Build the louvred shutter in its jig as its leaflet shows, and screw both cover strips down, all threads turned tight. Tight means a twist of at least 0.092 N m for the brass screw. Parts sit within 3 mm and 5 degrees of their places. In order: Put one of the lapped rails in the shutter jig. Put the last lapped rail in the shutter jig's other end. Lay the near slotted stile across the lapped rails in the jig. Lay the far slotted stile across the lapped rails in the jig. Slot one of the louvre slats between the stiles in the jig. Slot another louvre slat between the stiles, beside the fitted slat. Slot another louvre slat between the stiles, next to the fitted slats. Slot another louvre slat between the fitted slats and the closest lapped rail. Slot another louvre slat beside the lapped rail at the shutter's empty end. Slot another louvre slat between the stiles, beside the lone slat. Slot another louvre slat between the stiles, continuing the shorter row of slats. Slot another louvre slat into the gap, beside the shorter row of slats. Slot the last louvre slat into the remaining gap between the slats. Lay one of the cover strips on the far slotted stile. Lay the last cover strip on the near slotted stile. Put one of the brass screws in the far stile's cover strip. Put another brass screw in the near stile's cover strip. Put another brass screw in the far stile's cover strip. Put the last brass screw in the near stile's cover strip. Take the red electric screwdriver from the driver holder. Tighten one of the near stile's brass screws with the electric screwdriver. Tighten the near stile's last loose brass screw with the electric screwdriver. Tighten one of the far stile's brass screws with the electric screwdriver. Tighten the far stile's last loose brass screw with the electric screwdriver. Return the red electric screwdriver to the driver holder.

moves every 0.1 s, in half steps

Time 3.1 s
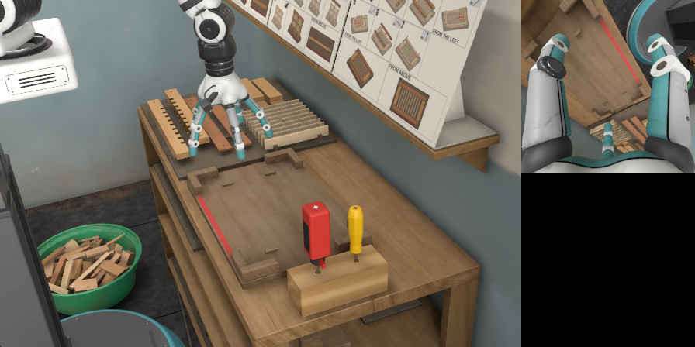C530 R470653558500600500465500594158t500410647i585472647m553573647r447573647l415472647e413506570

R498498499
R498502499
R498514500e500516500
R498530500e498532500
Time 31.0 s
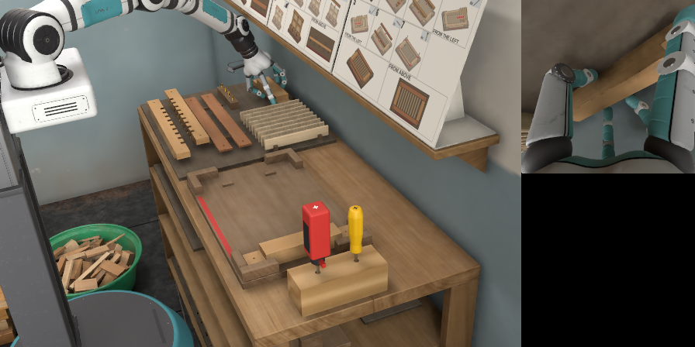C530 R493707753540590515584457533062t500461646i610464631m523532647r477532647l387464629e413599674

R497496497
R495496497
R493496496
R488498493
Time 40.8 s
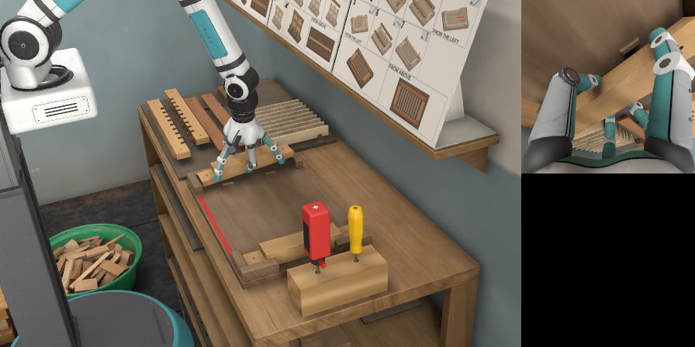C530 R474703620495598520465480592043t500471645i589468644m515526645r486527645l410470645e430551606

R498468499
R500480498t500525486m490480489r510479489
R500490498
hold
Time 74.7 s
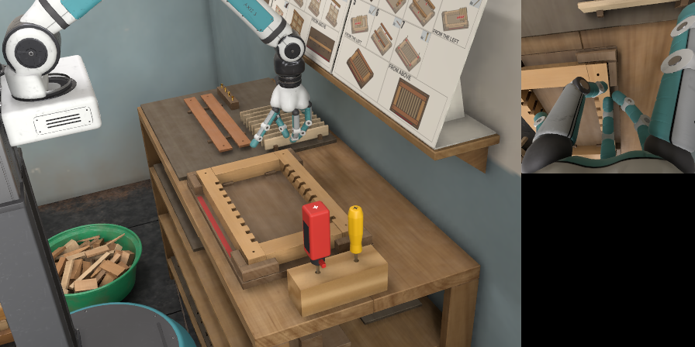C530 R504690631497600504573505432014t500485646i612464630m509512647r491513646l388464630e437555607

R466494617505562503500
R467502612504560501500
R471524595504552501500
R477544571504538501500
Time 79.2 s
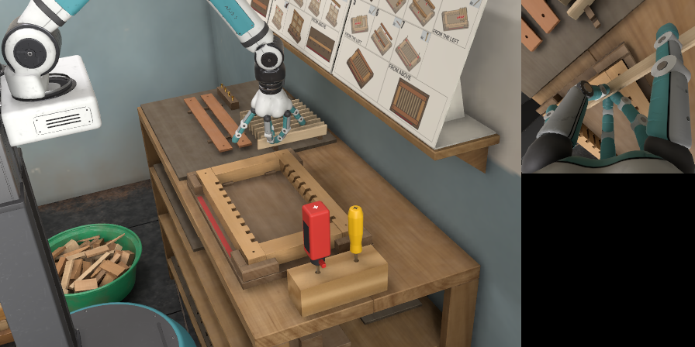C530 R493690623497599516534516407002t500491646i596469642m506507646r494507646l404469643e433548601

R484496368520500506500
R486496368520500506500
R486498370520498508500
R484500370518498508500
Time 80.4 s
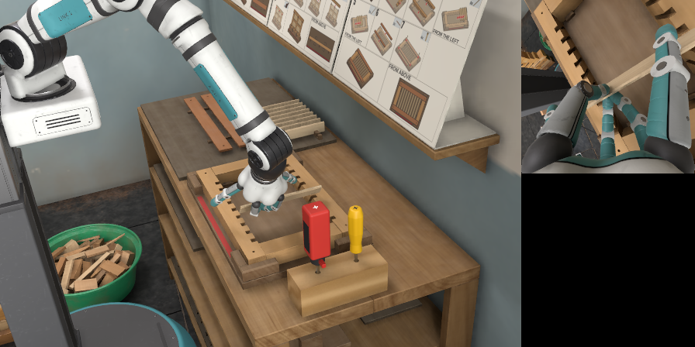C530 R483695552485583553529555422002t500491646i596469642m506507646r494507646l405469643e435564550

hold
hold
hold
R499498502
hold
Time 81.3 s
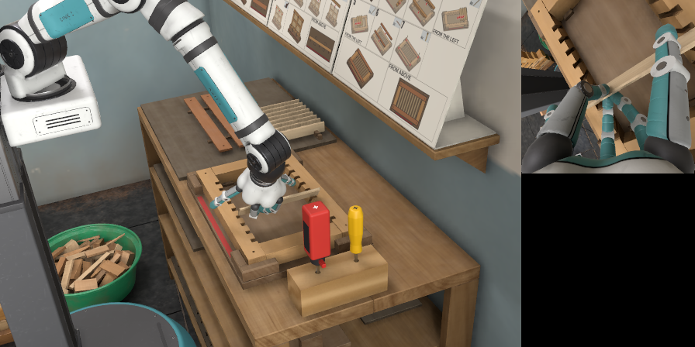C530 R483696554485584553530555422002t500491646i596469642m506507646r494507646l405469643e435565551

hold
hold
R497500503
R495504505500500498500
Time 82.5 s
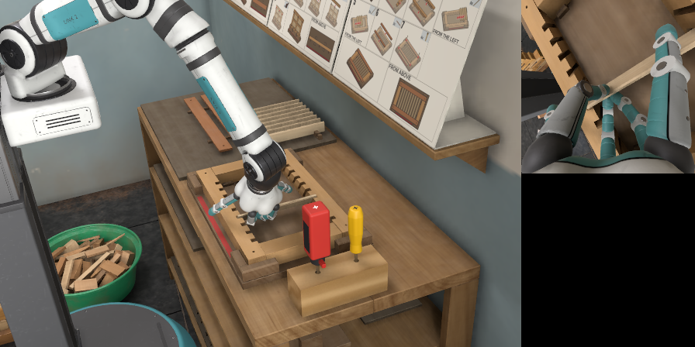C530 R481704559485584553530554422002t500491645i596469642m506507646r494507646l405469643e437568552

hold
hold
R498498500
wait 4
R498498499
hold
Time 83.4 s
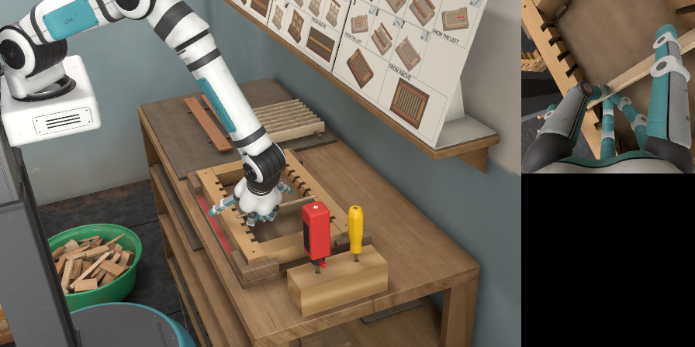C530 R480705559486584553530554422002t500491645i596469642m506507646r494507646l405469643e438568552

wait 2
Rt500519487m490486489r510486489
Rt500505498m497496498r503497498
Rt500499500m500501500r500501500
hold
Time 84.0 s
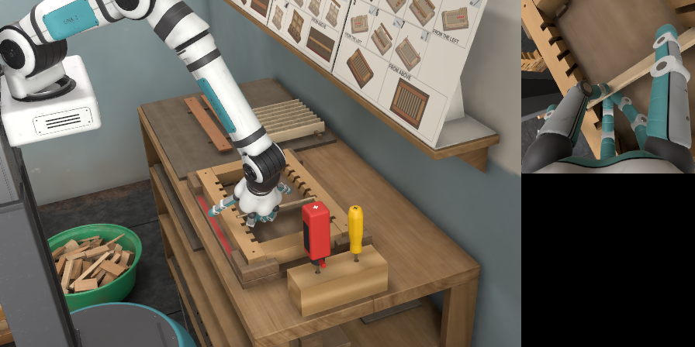C530 R480705559486584553530554422006t500489646i596469642m507509647r493509647l405469643e437569552

Rt500500499m500500499r500500499
Rt500500499m500500499r500500499
Rt500498499m501501499r499501499
hold
hold
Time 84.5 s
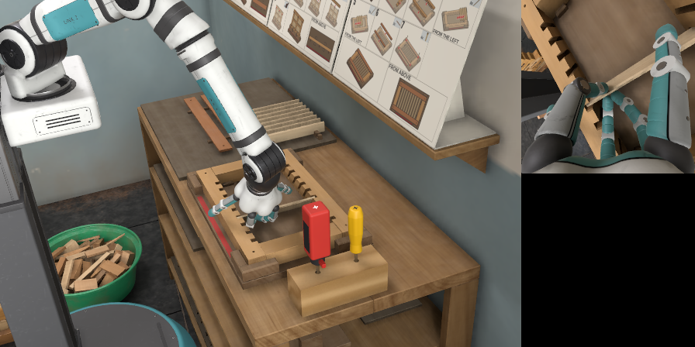C530 R480705559486584553530554422010t500487645i596469642m508510646r492510646l405469643e437569552

Ri505498497m501502500r499501500l495498497
R498494499t500500501i509497494r499502501l490497493
R500484492t500499501
R505466485t500499501i506498495
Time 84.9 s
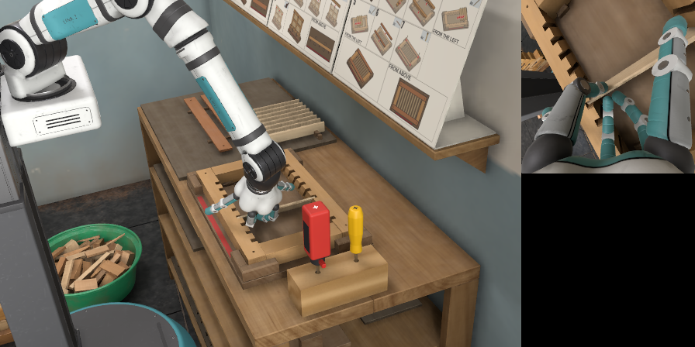C530 R481703558486584553530554422013t500486646i604466637m509512646r491512647l398467638e437568552

R510436481i504499496l490497491
R512418499498500499500i504499497
R513436555491500498500
R513466608485498497500i505498495l494498495
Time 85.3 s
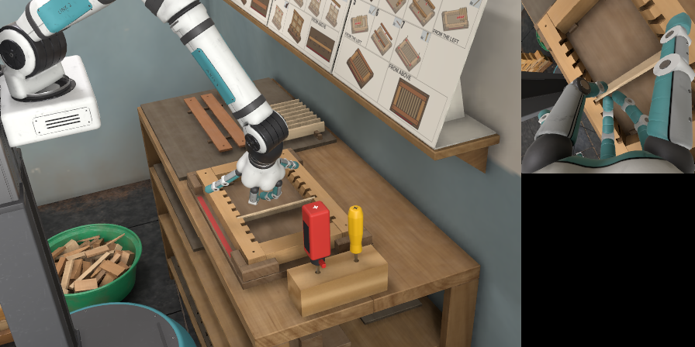C530 R484690564487586549530551419013t500486646i606466635m509512646r491512647l393465634e433558556

R513486635483498496500l494498495
R513494635484500493500i504499497
R510496633484502493500
R510496633485500495500
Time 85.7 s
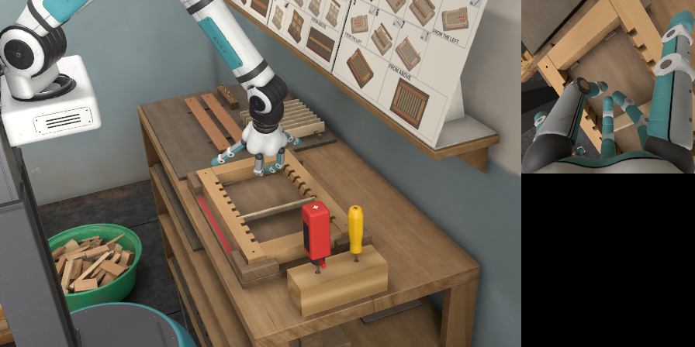C530 R487689592490592537532539414013t500486646i607465634m509512646r491512647l389464631e434550575

R513494635485500495500
R512496633486500493500i504498496
R512496633486500493500
R512496633485500495500
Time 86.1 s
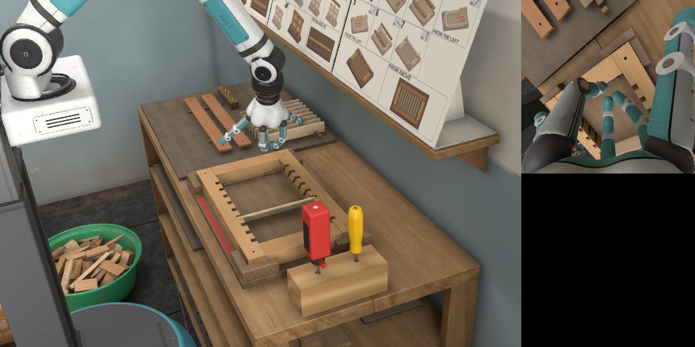C530 R490689620493596526534527410013t500486646i609464633m509512646r491512647l389464631e433547594

R512496633485500495500i504499496
R512496633486500493500
R512496633486500493500
R513506624486500495500i502499498
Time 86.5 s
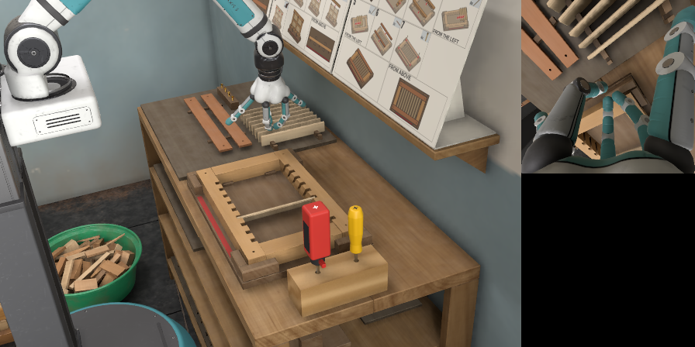C530 R493689649497599515535515407013t500486646i610465632m509512646r491512647l389464631e431550612

R510528606487500497500
R506544581491500496500
R504544544i504499496
R501532514500500498500
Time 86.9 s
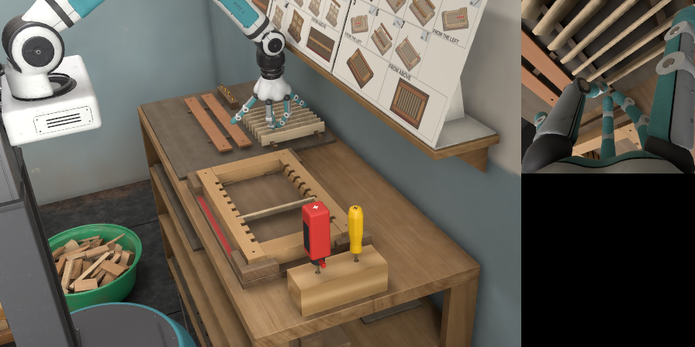C530 R494697663499600509535509407013t500486646i610464632m509512646r491512647l389464631e433560624

R500516498
Ri503499497
hold
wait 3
R501498496
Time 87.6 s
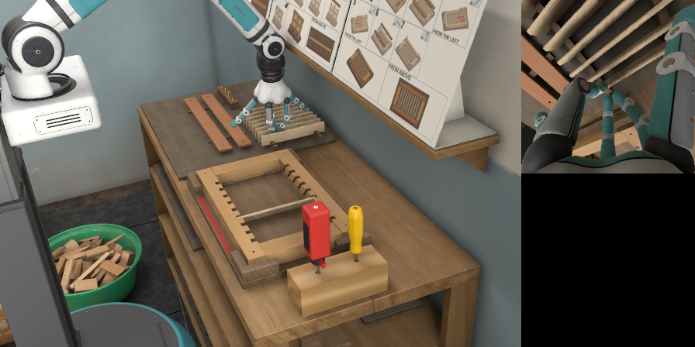C530 R494699663499600509535509407013t500486646i610464632m509512646r491512647l389464631e434561625

hold
hold
hold
R499506496
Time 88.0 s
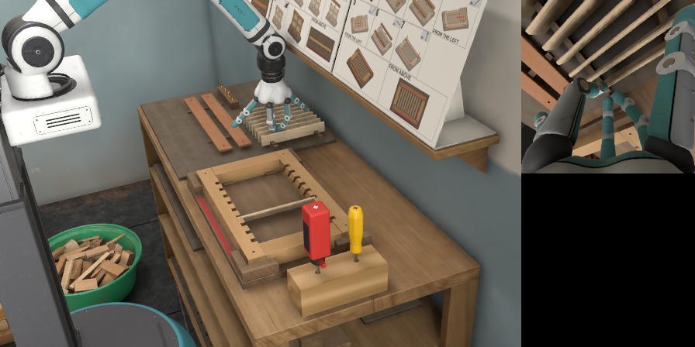C530 R495699663499600509535509407013t500486646i610464632m509512646r491512647l389464631e434562625

R500514498
R500524498
R500528498
R498524499
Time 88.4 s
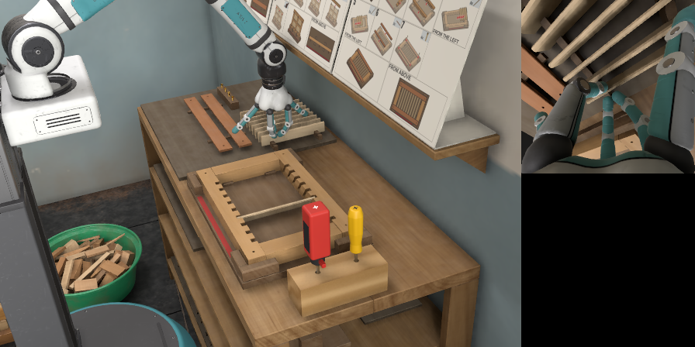C530 R495704663499600509535509407013t500486646i610464632m509512646r491512647l389464631e435565626

R500514498502502500500
hold
hold
hold
Rt500503500m498498500r502497500
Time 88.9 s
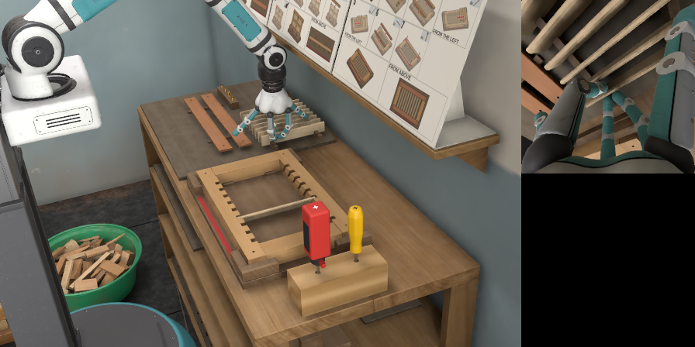C530 R495706663499600509534509406013t500486646i610464632m509512646r491512647l389464631e436566626

Rt500504500m498497500r503496500
Rt500504500m498496500r503496500
Rt500504500m497496500r504495499
Rt500499500m497496500r501499499
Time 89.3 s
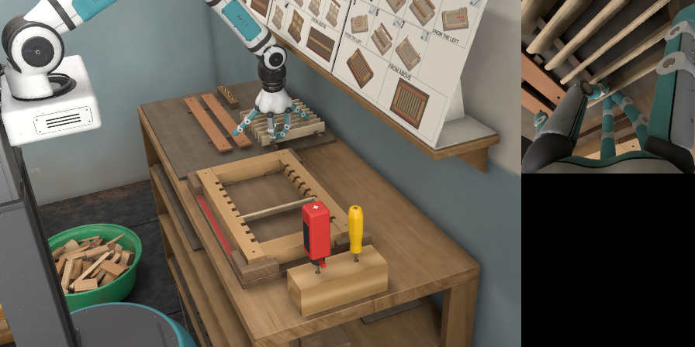C530 R495706663499600509534509406007t500489647i610464632m507509647r493509648l389464631e436566626

Rt500506497m497496497r504495496
Rt500517489i500500499m491488490r510487490l501500501
Rt500527480i497501502m486481482r515480482l504501504
R500492498t500528478i495502504m484480481r517478480l507502506
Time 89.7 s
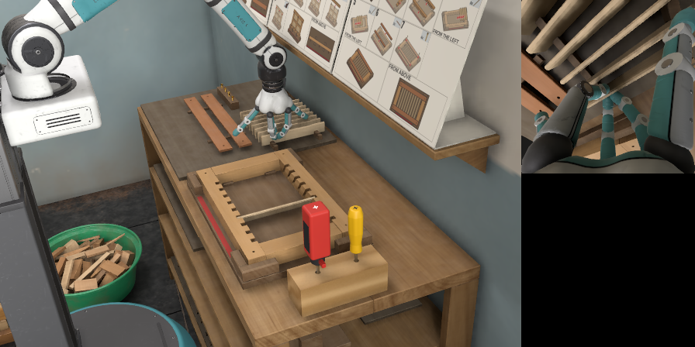C530 R495706663499600509534509406003t500490646i607465634m506508646r494508646l390464632e436566626

R500480498i495502504l507502506
R499458494i497501502l506502505
R498434490i499500501l505502504
R496428464504500501500m485480482
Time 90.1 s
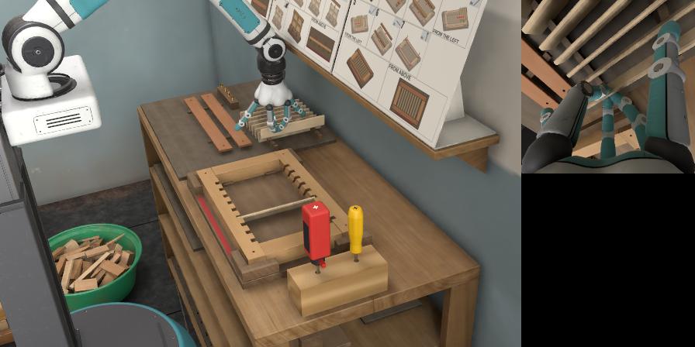C530 R495698662499600509534509406003t500491645i599468641m506508646r495508646l397466638e434561624

R494444423509500502500
R493468391511500504500
R493486374514500505500
R492494370514500505500i499500500l501500501
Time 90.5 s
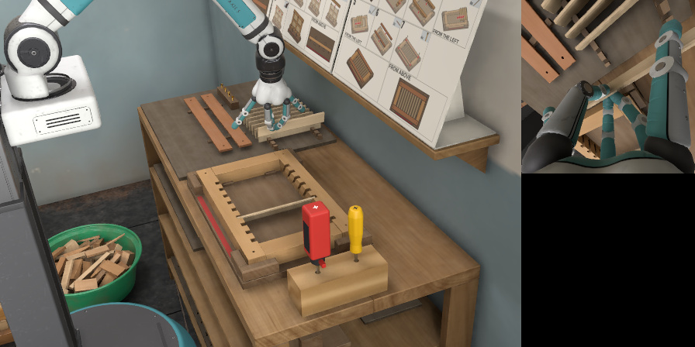C530 R494690642497598517534517408003t500491645i600468640m506508646r495508646l399467639e432551611

R492498368514500505500
R492498368514500505500
R492498368514500505500
R492496368514500505500
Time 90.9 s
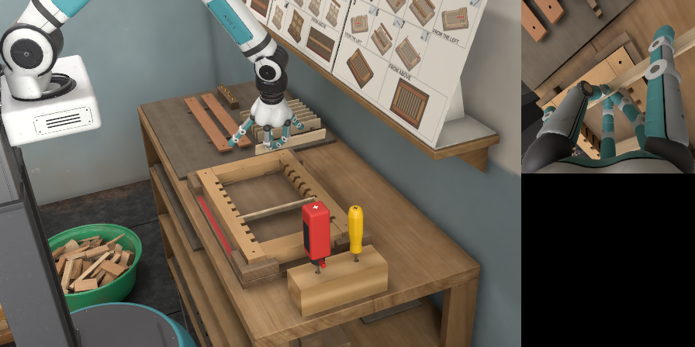C530 R492690615494596527533528410003t500491645i595469643m506508646r495508646l400467640e434549593

R490498369514500505500
R490498371514500505500
R490498371514500505500
R492498370514498505500
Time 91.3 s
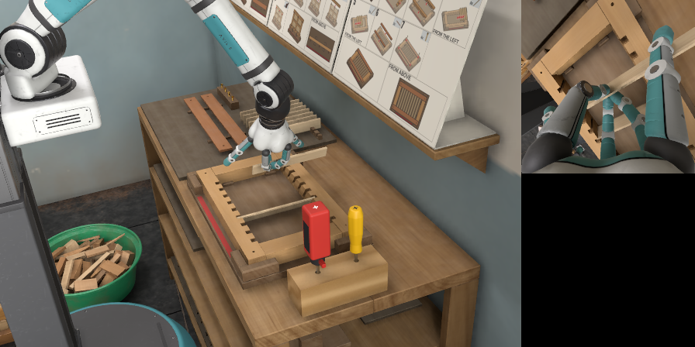C530 R490689588490592538532539413003t500491645i594469644m506508646r495508646l400467640e435551575

R490498371514500505500
R490498371514500505500
R490498371514500505500
R490506379513500503500
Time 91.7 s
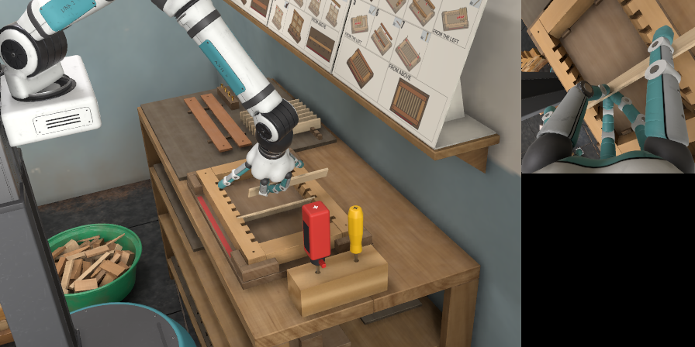C530 R489689560487587547531549418003t500491645i594469644m506508646r495508646l400467640e434558558

R486520394511500504500m485481483r516478480
R483530428509500504500
R487532472
R492524502
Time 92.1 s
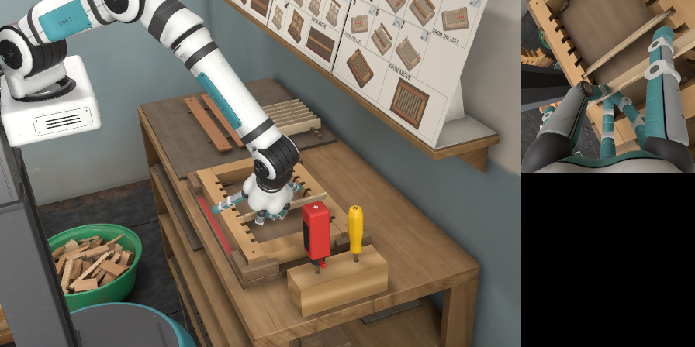C530 R486695544485583554529555422003t500491645i594469644m506508646r495507646l400467640e435569547

hold
hold
hold
hold
hold
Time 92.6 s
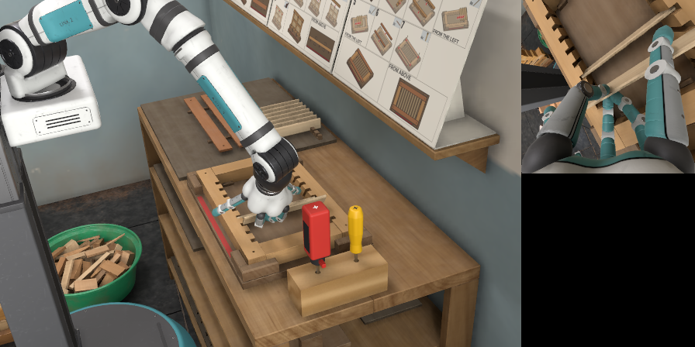C530 R486696545485583553529555422003t500491645i594469644m506508646r495507646l400467640e435569547

hold
R497498505r517477479
hold
hold
hold
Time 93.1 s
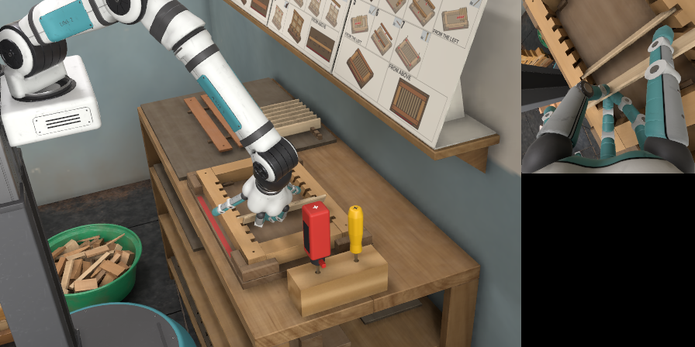C530 R486696546485583553529555422003t500491645i594469644m506508646r495507646l400467640e435569547

R495502505502500500500
R494506508502500501500
R493512512
R493518514502500501500
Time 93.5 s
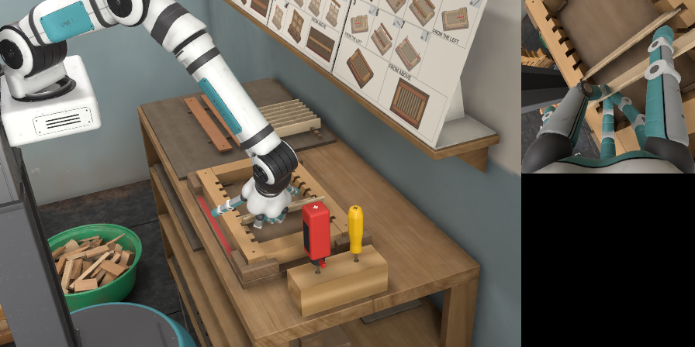C530 R485698547484583554529556422003t500491645i594469644m506508646r495507646l400467640e436570547

R491522516
R491522516500500500500
R491520516
R493518516
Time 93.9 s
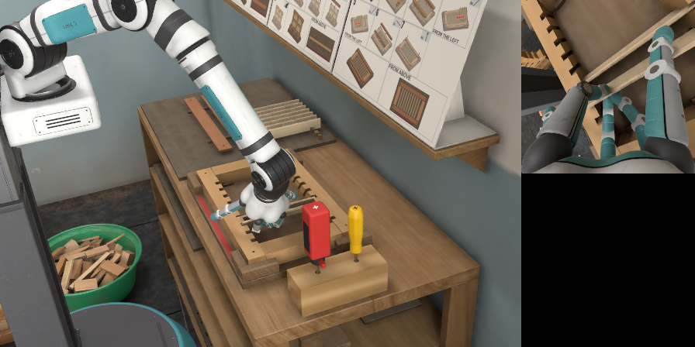C530 R484703550484582554529557423003t500491645i594469644m506508646r495507646l400467640e437573548

R494514512t501526480m486482484
R496508507
R497504505
hold
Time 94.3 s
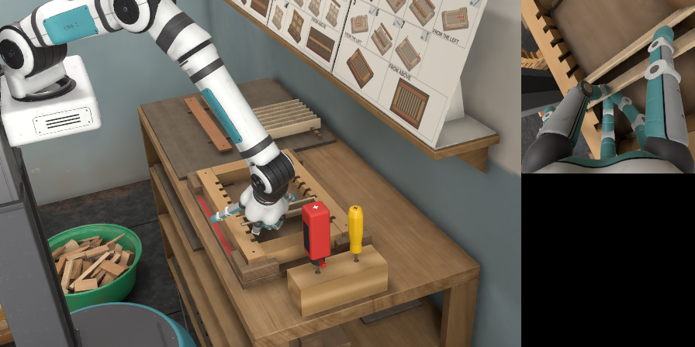C530 R483705552484582554528557423003t500491645i594469644m506508646r495507646l400467640e438574548

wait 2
Rt500514491i503499498m492490493r509487491
Rt500501500i501500500m500499500r500499500
Rt500499500m500501500r500501500
Rm500500499r500500499
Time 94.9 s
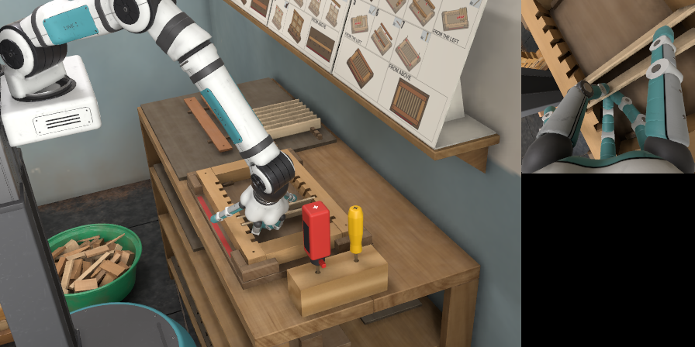C530 R483705552484582554529557423006t500489647i594469644m507509647r494509647l400467640e438574548

Rt500500499m500500499r500500499
Rt500500499m500501499r499501499l499500499
Rt500498499i503499498m501502499r499502499l498499498
hold
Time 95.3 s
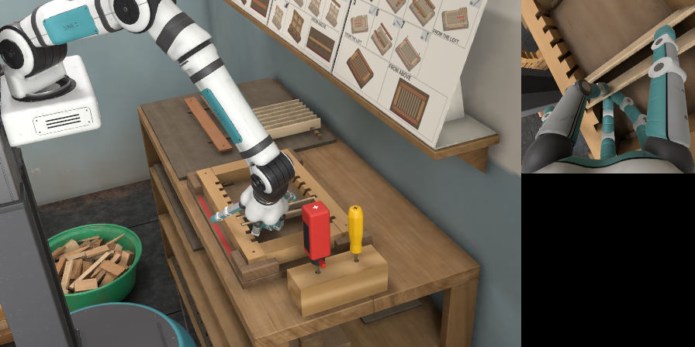C530 R483705552484582554529557423009t500488646i595469643m508510646r493510646l400467640e438574548

Rm501501500r499501500
Rt500500501
R499492496r499501501
R502482489t500501500
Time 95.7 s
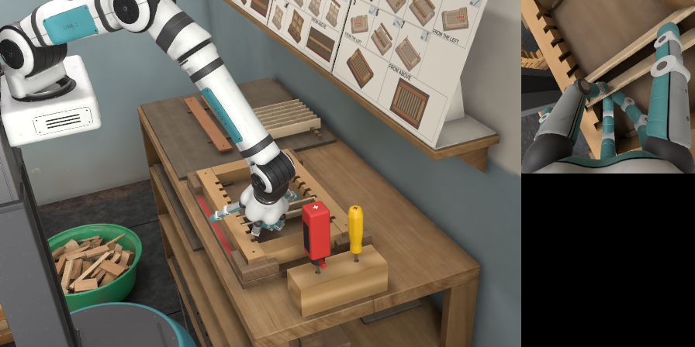C530 R484704551484582554529557423011t500487646i598468641m509511646r492511646l398467638e438574548

R505456485l500500501
R509426484t500499500i506498496l496499497
R509422514496500499500i510497493l493498494
R507446572489500496500t500498501i512496491m500501501l491498493
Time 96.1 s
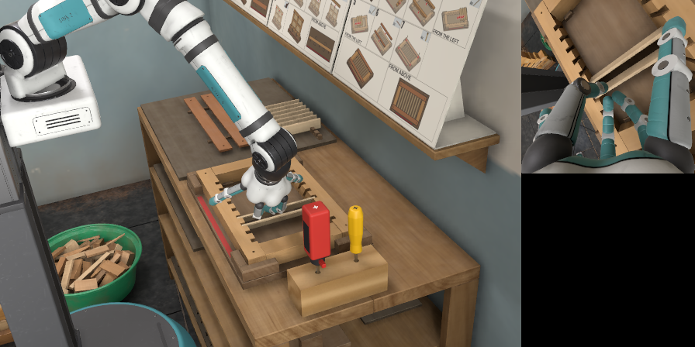C530 R486691552485584552529555421012t500486646i604466637m509511646r492511646l394465635e435565550

R507474619486500495500l493498494
R507488636485498495500i507498494r499501500l495498496
R505494634485500495500
R504494633486500495500i503499497l497499497
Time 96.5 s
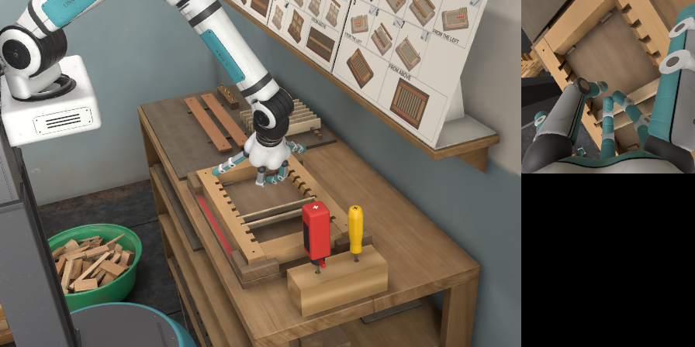C530 R487690580487590542531544416014t500485647i612464630m509512647r491512646l389464631e435554567

R504494633486500495500
R504496633486500495500l498500498
R504496633486500495500i502499498
R504494633486500493500i503499497l498499498
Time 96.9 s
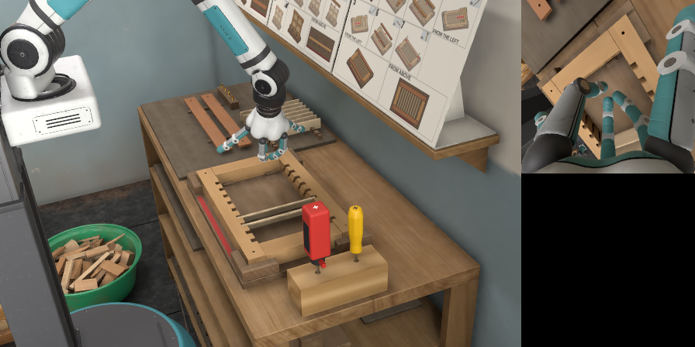C530 R489689608490594532532534411014t500485647i611464631m509512647r491512646l389464631e434549586

R504496633486500493500l497499497
R506496632486500495500
R506494632486500495500l499500499
R506494632486500495500l499500499
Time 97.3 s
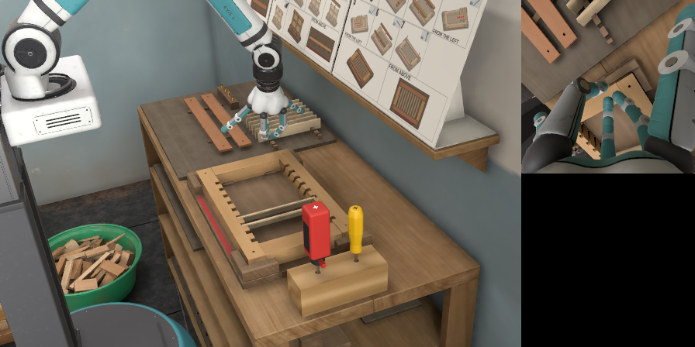C530 R490689636494597522533522408014t500485647i612464630m509512647r491512646l388464630e432548604

R506496632486500493500
R506500630486500495500l498499498
R503512620486500495500
R503534600488500494500
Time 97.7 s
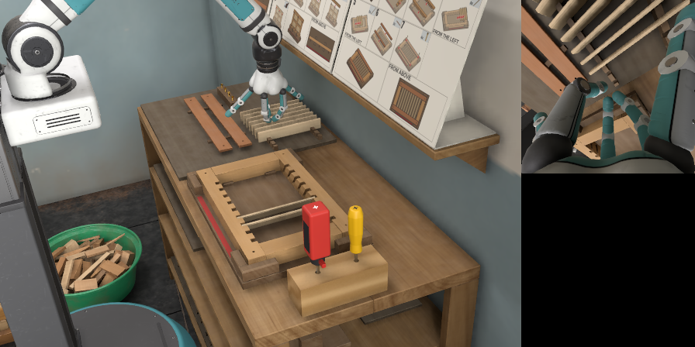C530 R492691663498599511534511407014t500485647i612464630m509512647r491512646l388463630e430553621

R504546569
R501542533498500499500
R499526506
R498510499
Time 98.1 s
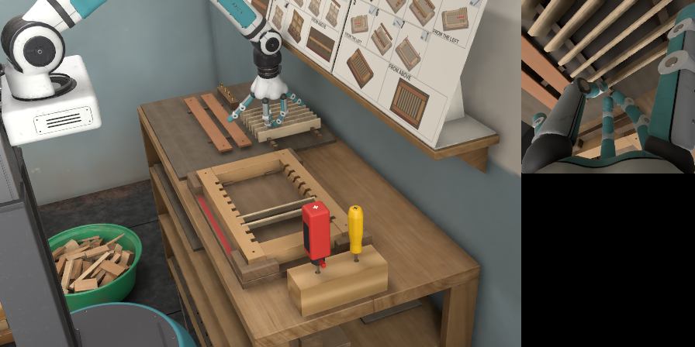C530 R492699670499600508534508406014t500485647i612464630m509512647r491512646l387463629e432562628

R500500498
hold
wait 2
R499498496
R501498494
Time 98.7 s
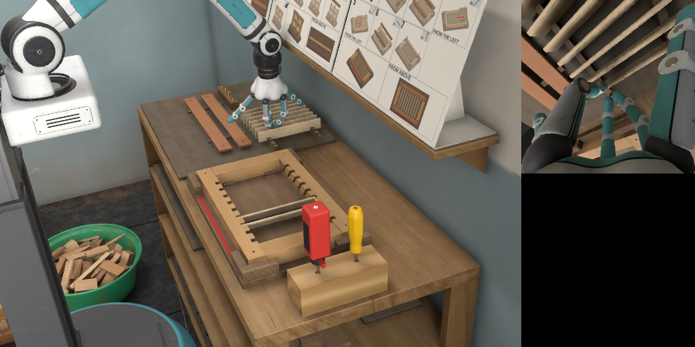C530 R492699670499600509534508406014t500485647i612464630m509512647r491512646l387463629e432562628

hold
hold
hold
R499506496
R500514498502500500500
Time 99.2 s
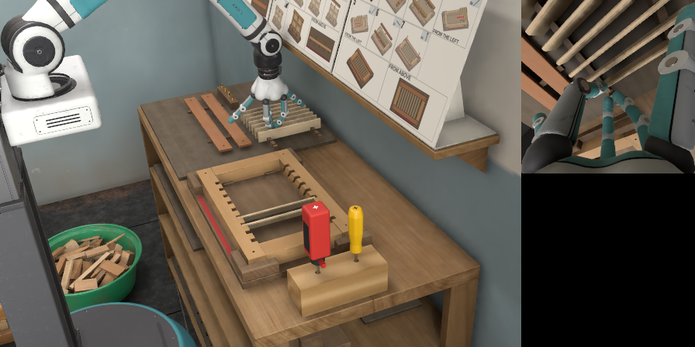C530 R492699669499600509534508406014t500485647i612464630m509512647r491512646l387463629e433563628

R500524498
R500530498
R500524498
R498514499
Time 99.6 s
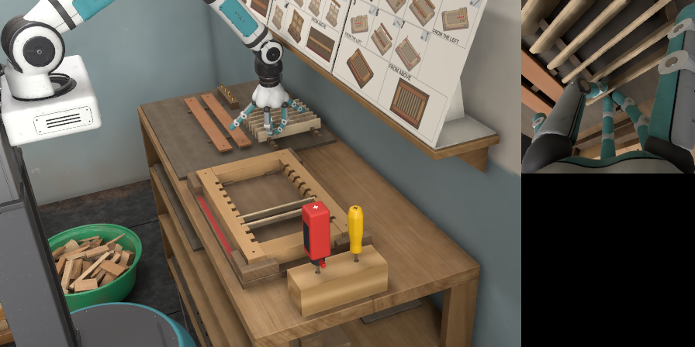C530 R493705669499600509534509407014t500485647i612464630m509512647r491512646l387463629e434567629

hold
hold
hold
Rt500503500i501500499m498496500r502497500
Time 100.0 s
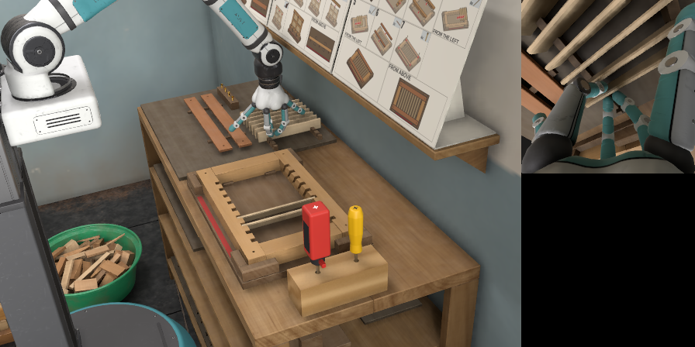C530 R492706669499600509534509407014t500485647i612464630m509512647r491512646l387463629e434567629

Rt500505500m497495500r503496500
Rt500505500m497495499
Rt500505500m496495499r503496500
Rt500500499m499499499r503495500
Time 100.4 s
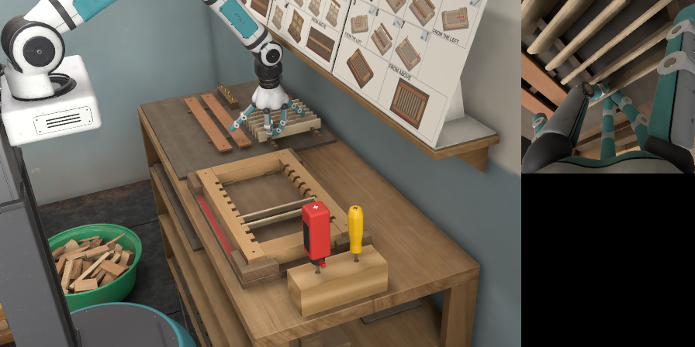C530 R492706669499600509534509407007t500489648i611464631m507509648r493509648l387463629e434567629

Rt500507496m495494496r504495497l501500501
R499500496t500518488i499500500m489486489r510487489l503501503
Rt500528479i496501503m484479481r515481481l506502505
R500490498t500529477i494502505m483478479r516479480l508503507
